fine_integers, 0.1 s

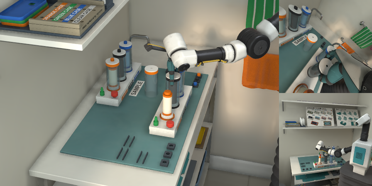R 538 -319 989, 1 0 -100, -58 -82 0, 51, tips 15 13 124, 23 80 126, 5 79 125, -10 43 56, -22 41 51. Base. Camera 1284 1124 1889, -33 -79 -51, -92 39 -1
53818,-31920,98905,-29911,9539,-130,5146,1523,1314,12432,2290,7997,12550,522,7924,12536,-1027,4262,5607,-2185,4142,5102,0,0,0

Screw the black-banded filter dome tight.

53932,-32140,98904,-30286,8648,-20,5692,1523,914,12432,2290,8397,12550,522,8324,12536,-1065,4213,5585,-2142,4142,5090,11,1,-1
